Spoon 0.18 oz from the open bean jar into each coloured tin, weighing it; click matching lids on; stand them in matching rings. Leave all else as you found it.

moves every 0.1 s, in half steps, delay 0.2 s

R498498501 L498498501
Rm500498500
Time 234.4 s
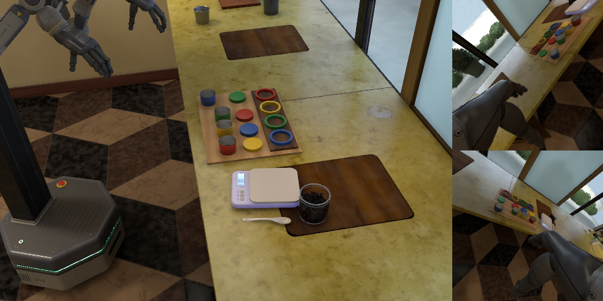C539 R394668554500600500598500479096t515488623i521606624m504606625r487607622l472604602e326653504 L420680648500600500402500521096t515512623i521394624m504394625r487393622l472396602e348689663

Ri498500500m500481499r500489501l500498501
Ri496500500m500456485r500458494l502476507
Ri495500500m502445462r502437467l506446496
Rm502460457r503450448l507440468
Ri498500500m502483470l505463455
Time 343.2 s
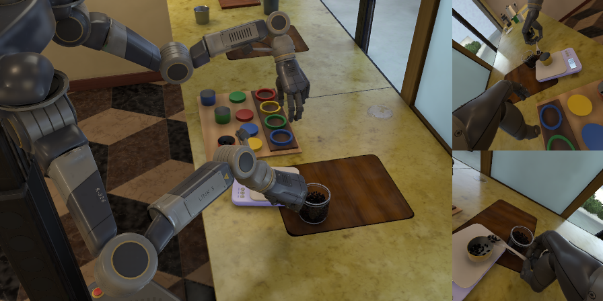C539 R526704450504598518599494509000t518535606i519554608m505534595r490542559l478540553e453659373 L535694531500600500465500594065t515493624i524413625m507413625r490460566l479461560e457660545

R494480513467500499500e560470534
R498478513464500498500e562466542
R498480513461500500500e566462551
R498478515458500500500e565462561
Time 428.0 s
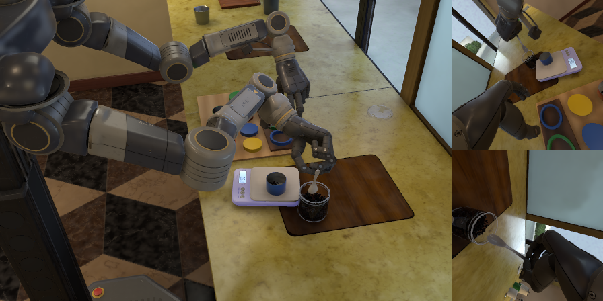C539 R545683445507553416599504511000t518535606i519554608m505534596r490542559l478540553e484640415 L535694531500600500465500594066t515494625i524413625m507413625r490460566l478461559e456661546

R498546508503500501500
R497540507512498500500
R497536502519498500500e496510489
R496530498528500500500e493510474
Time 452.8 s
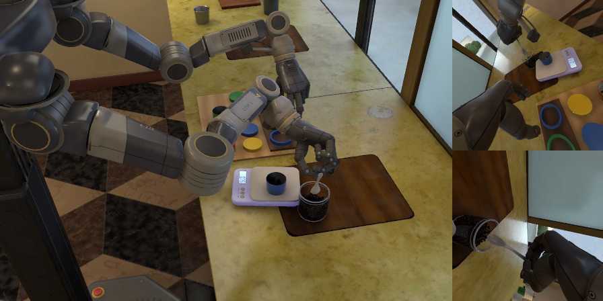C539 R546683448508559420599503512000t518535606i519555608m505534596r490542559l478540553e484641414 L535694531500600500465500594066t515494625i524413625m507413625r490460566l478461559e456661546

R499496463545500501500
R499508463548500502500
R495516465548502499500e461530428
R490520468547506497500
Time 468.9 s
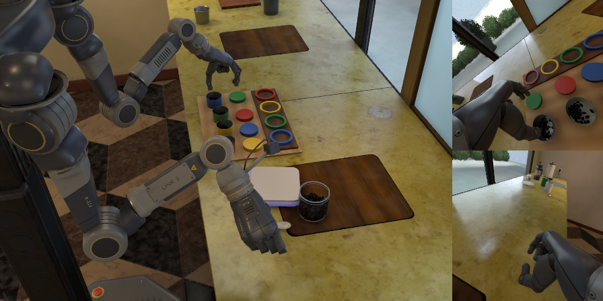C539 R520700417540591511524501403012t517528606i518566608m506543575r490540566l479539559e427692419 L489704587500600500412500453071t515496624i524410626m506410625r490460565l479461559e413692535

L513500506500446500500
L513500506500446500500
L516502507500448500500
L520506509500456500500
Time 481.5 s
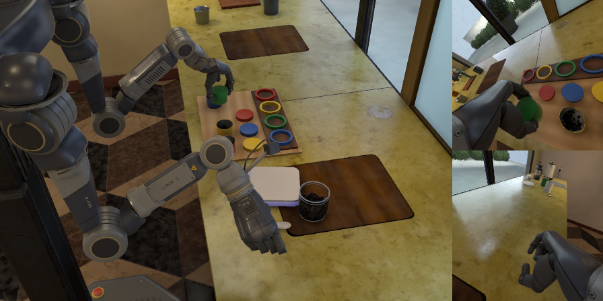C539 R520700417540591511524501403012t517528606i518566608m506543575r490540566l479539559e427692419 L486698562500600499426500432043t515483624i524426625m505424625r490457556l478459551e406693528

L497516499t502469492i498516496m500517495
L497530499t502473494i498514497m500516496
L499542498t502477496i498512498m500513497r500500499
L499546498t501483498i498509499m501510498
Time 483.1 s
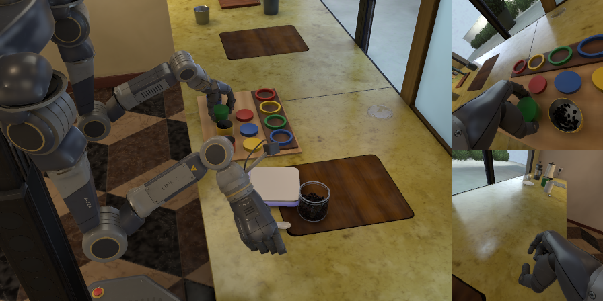C539 R520700417540591511524501403012t517528606i518566608m506543575r490540566l479539559e427692419 L486716562501600499427500432045t516485624i524426625m506425625r490457555l478459550e396694526

Lt500485498i499507499m500508499
Lt500495500i500502500m500503500
Lt500501500i500499500m500499500
Lt500502500i500498500m500498500
Lt500502500i500497500m500497500
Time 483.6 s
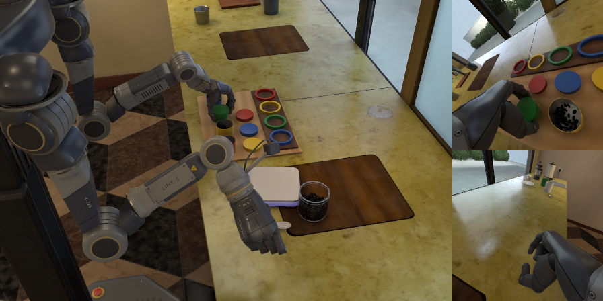C539 R520700417540591511524501403012t517528606i518566608m506543575r490540566l479539559e427692419 L486716562500600499427500432048t516487624i524425626m506423625r490457555l478459550e396694526

Lt500503500i500496500m500496500
Lt500509500i500489500m500491500r500502504l501502502
Lt500506500m500492500r500501503l501502505
Lt499503500r500502507l500501504
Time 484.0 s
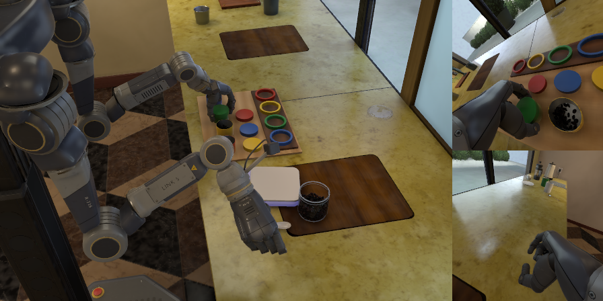C539 R520700417540591511524501403012t517528606i518566608m506543575r490540566l479539559e427692419 L486716562500600499427500432057t516491625i524420626m506418625r490458556l478459551e396694526

Lr500501504l500501506
Li499499500
L498496501t500499500r500500502l501500504
L497490499r500500502
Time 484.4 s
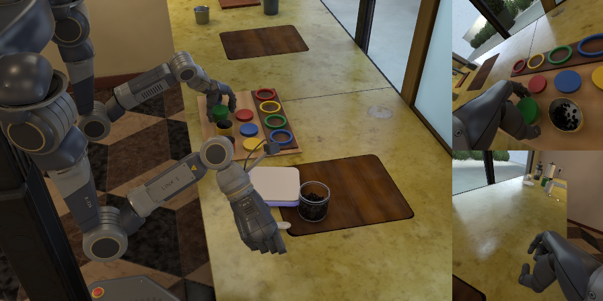C539 R520700417540591511524501403012t517528606i518566608m506543575r490540566l479539559e427692419 L486716562500600499426500432066t515494624i524413626m506413625r490460562l478461558e396694526

L497482499r500500502
L495476499r500500502
L495472499
L495470499
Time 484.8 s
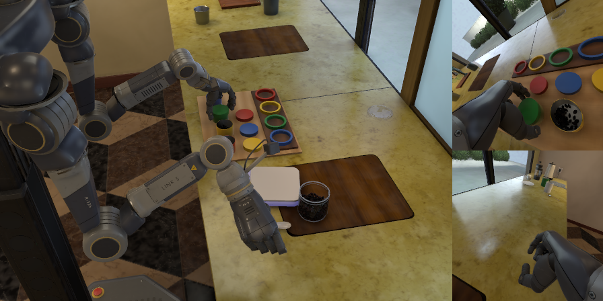C539 R520700417540591511524501403012t517528606i518566608m506543575r490540566l479539559e427692419 L486713562500600499426500432066t515494624i523413626m506413625r490460565l479461560e397694526

L497476499
L497484499
hold
hold
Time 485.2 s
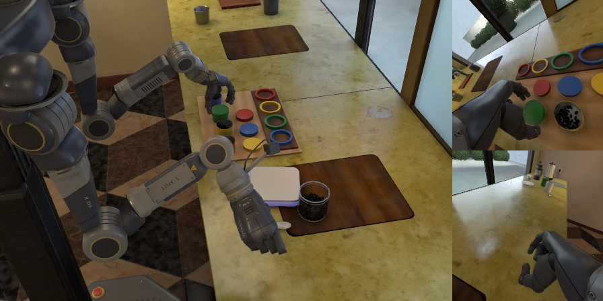C539 R520700417540591511524501403012t517528606i518566608m506543575r490540566l479539559e427692419 L485707561500600499427500432066t515494624i523413626m506413625r490460566l479461560e399694527

hold
Lt500492500i500508500m500508500
Lt500488500i500511500m500512500
Lt500489500i500511500m500512500
Lt500490500i500512500m500512500
Lt500490500i500512500m500512500
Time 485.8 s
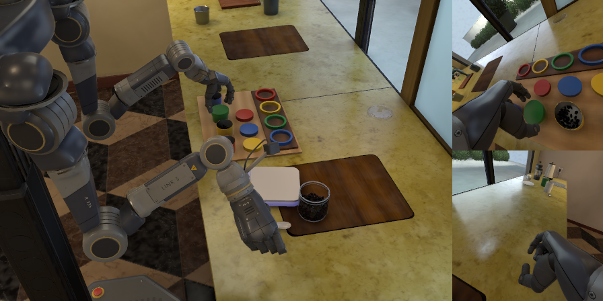C539 R520700417540591511524501403012t517528606i518566608m506543575r490540566l479539559e427692419 L485707561500600499426500432048t515485625i523421626m506422625r490460566l479461560e399694527

Lt500490500i500513500m500512500
Lt500489500
Lt500490500i500507500m500506500
Lt500496499i500504499m500503499
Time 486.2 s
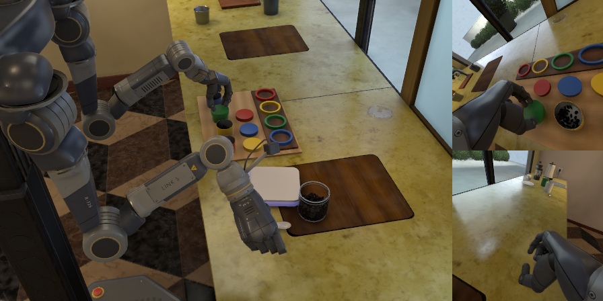C539 R520700417540591511524501403012t517528606i518566608m506543575r490540566l479539559e427692419 L485707561500600499427500432019t515472625i523438626m506438626r490460566l479461560e399694527

Lt501486495i499510497m500509496r500500498l500500498
Lt500496499i500503499m500502499r500500501l500500499
Lt501490497i499505499m500504499r500500499l500500498
Lt501486495i499506498m499505498r500500497l500500497
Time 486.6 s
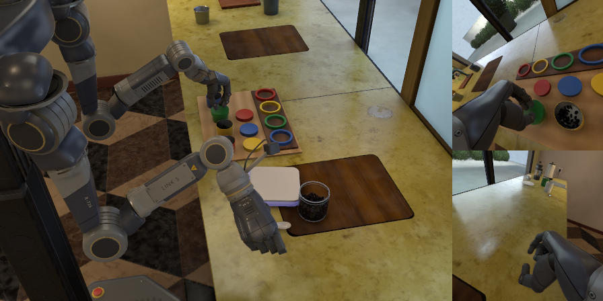C539 R520700417540591511524501403012t517528606i518566608m506543575r490540566l479539559e427692419 L485707561500600499427500432001t516461622i523445624m506445623r490460565l479461559e399694527

Lt500504501i500497501m500498501r500500501l500500501
Lt499509503i501495501m500495502
L498502501r500500502l500500502
L498508501r500500501
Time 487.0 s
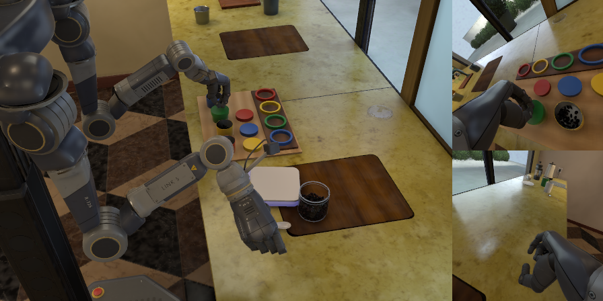C539 R520700417540591511524501403012t517528606i518566608m506543575r490540566l479539559e427692419 L485707561500600499427500432002t515461623i523444625m506444624r490460565l478461559e399694527

L497514499
L497516499l501500501
L497518499
L497526499i500499500
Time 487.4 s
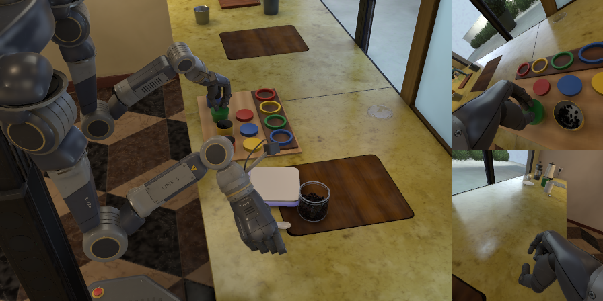C539 R520700417540591511524501403012t517528606i518566608m506543575r490540566l479539559e427692419 L485709562501600499427500432008t515465624i524442625m506442625r490460566l478461559e398694526

L498534501t501496499i500501499m500502499r500500499l500500499
L498540501t502492498i499504499m500504499r500500497l500500497
L497546502t503487496i499506498m500506497
L499550505t503484495i499507498m500506497r500500497l501500497
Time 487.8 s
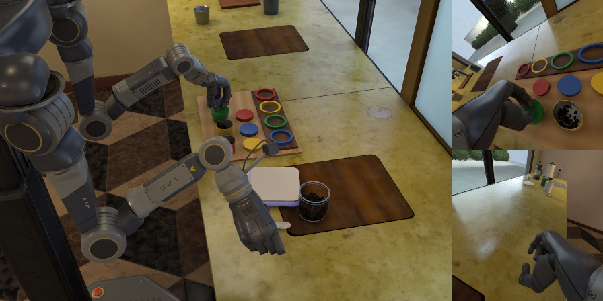C539 R519700416540591511524501403012t517528606i518566608m506543575r490540566l479539559e427692419 L485709561502600499426501432006t514463623i524442624m506442624r490460566l479461559e398694526

Lt503485495r500500497
L501544509t504487496i499503499m500501500r500500497l501499498
L503534510t503491498r500500497l500500498
L503522510t503492498i500499500r500500497l500500498
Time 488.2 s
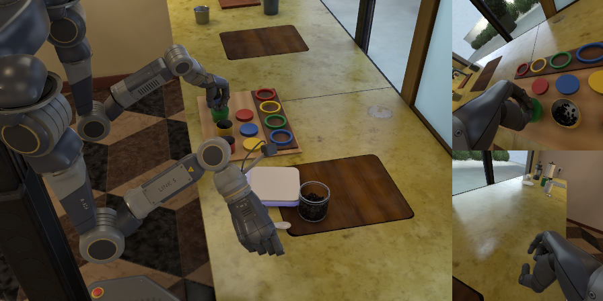C539 R519700416540591511524501403012t517528606i518566608m506543575r490540566l479539559e427692419 L484710560502600499426501433000t513459621i523449623m506448622r490460561l479461555e397694526

L505504509t503493499i500499501m500499501l500500498
L504494507t501506503i501494503m500494503r500500506l500500506
L502486503t500509504i501494503
L496484500t500507502i502494502r499499505
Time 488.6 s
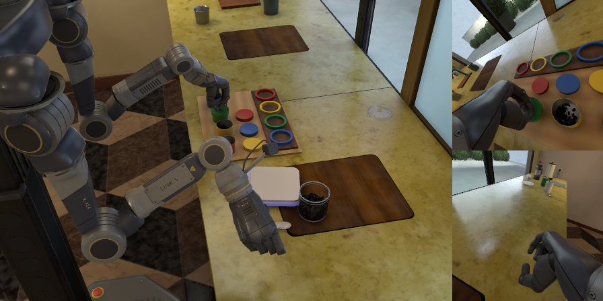C539 R520700417540591511524501403012t517528606i518566608m506543575r490540566l479539559e427693419 L485709562500600499427499432000t515458622i522447624m506446624r491460560l479461555e399694527

Li501498500l500500501
Lr500500501
hold
L500500500
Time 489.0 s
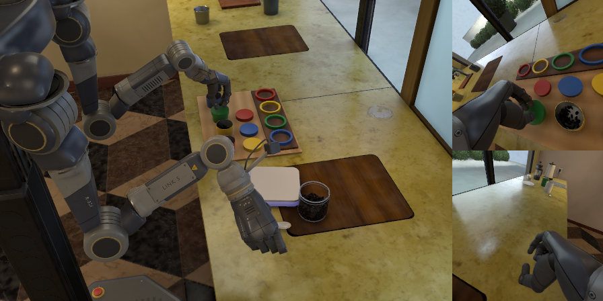C539 R520700417540591511524501403012t517528606i518566608m506543575r490540566l479539559e427693419 L485707562500600499426500432008t515465624i524441625m506442625r490460565l479461560e399694527

Lt500502500i500498500m500498500
R497498499 Lt500510500i500490500m500489500
Lt500518500i500482500m500481500
Lt500524500i500476500m500476500
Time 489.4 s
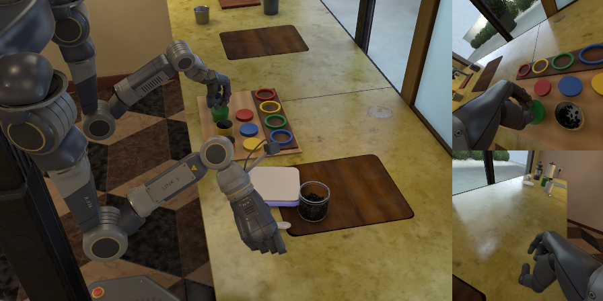C539 R520700417540591511524501403012t517528606i518566608m506543575r490540566l479539559e427692419 L485707562500600499427500432014t515468624i524438625m506439625r490460566l479461559e399694527

Lt500521500i500480500m500480500
hold
hold
hold
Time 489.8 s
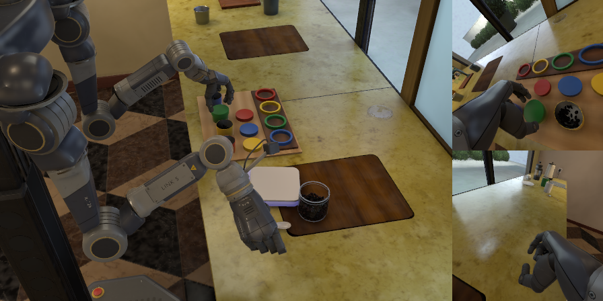C539 R520700417540591511524501403012t517528606i518566608m506543575r490540566l479539559e427692419 L485707562500600499427500432062t515491625i524414626m506414625r490460566l479461559e399694527

hold
L497502499
L498508501
L498514501
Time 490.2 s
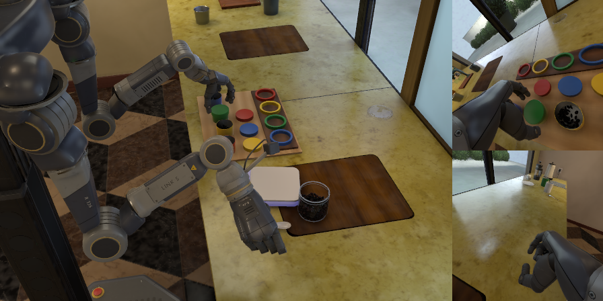C539 R520700417540591511524501403012t517528606i518566608m506543575r490540566l479539559e427692419 L485708562500600499427500432068t515495624i524412625m506412625r490460566l479461559e399694527

L498520501
L500518500503500501500
L500512500
L500508500
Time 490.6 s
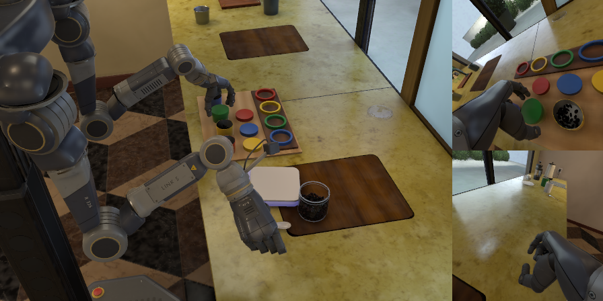C539 R520700417540591511524501403012t517528606i518566608m506543575r490540566l479539559e427692419 L485711562500600500427500432068t515495624i524412625m506412625r490460566l479461559e397694526

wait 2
Lt500497500i500502500m500502500
Lt500494500i500505500m500505500
hold
Lt500495500i500505500m500505500
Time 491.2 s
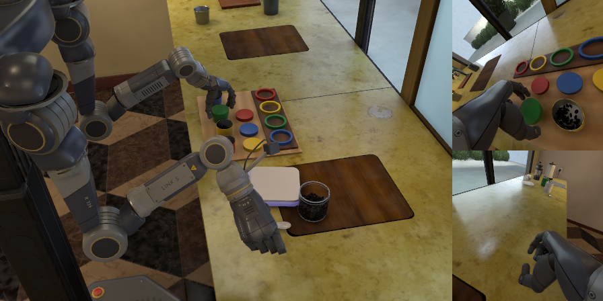C539 R520700417540591511524501403012t517528606i518566608m506543575r490540566l479539559e427692419 L486713562500600500427500432064t515492624i524414625m506414625r490460566l479461559e397694526

Lt500496500i500505500m500505500
Lt500496500i500505500m500505500
Lt500501500i500505500m500501500
Lt500497500i499501500m500501500
